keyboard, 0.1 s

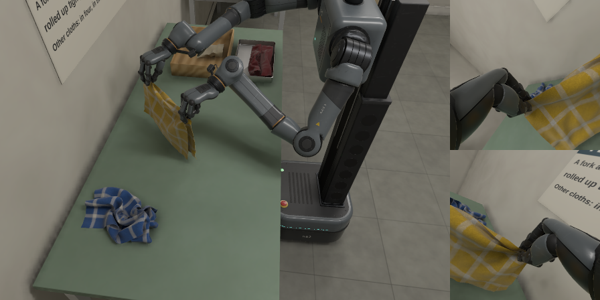R -282 743 1040, -35 90 -26, -72 -44 -54, 0, tips 17 35 125, 24 51 125, 6 50 126, -14 43 56. L -127 741 834, -36 89 -27, 71 45 54, 0, tips 15 -35 124, 24 -50 125, 6 -51 125, -14 -43 56. Base. Camera 963, 1 73 68, 100 -1 0

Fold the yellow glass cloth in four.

-
